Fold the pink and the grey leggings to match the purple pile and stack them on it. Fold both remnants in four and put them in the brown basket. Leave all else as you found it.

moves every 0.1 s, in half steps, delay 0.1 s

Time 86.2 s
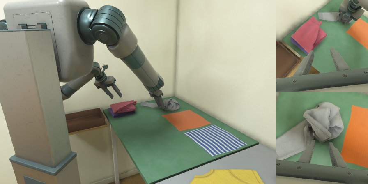C519 R542650592533592520550501413047e519568496 L461609546538582544591475468058e362596508

R503512500498502503500
R503512500498500503500
R502512501498500503500
R503512500498500503500
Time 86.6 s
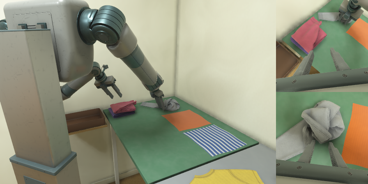C519 R542653593531593518549500413047e518567499 L461609546538582544591475468058e362596508

R501510498
hold
hold
hold
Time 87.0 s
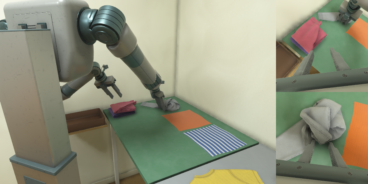C519 R543654593530594517549500413047e517566500 L461609546538582544591475468058e362596508

hold
R503500500
R506500502500500500493
R508500503
hold
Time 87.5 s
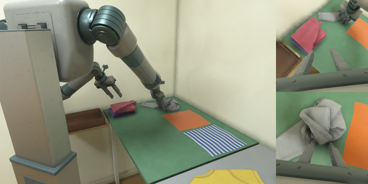C519 R544655593530594517549500413047e516565501 L461609546538582544591475468058e362596508

hold
hold
hold
R498496499500500500493
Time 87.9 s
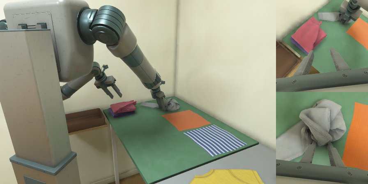C519 R544655594530594517549500413040e516565501 L461609546538582544591475468058e362596508

hold
hold
hold
R498496496502500501492
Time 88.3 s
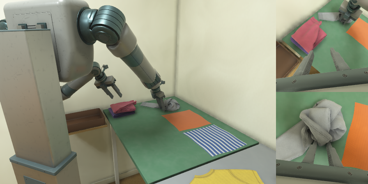C519 R544655594530594517549500413033e516565501 L461609546538582544591475468058e362596508

hold
hold
R500498497500500500500
hold
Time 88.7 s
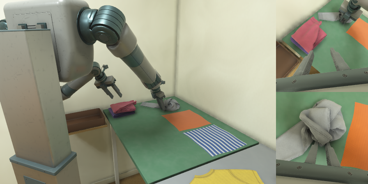C519 R544655593529594517549501413025e517565501 L461609546538582544591475468058e362596508

R498498499500500500495
hold
hold
hold
R498496496500500500494
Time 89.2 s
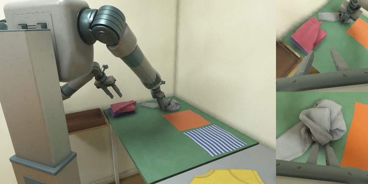C519 R544655594529594517549501413020e516565501 L461609546538582544591475468058e362596508

hold
hold
hold
R498498499500500500493
R498496499500500500493
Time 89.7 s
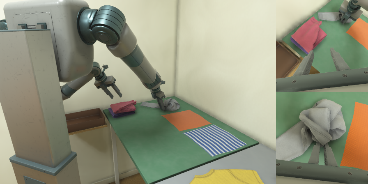C519 R544655593529594517549501413005e516565501 L461609546538582544591475468058e362596508

hold
hold
R500498497
hold
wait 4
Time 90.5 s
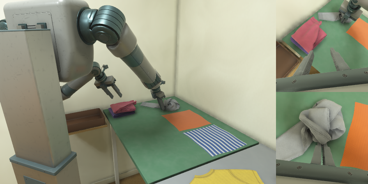C519 R544655594529594517549500413005e516565501 L460609546538582544591475468058e362596508

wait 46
R498484499501500498500
R498470499502500497500
R497450498502500494500e521498488
R496434499503500492500
R494422498504500491500
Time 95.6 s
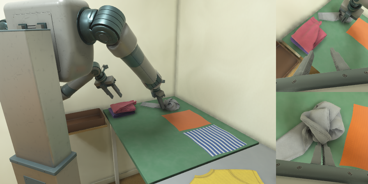C519 R544650594531593518549500413005e519565499 L461609546538582544591475468058e362595508

R493418500507498490500
R492416497510500490500
R492416497510498490500
R491416499511500488500
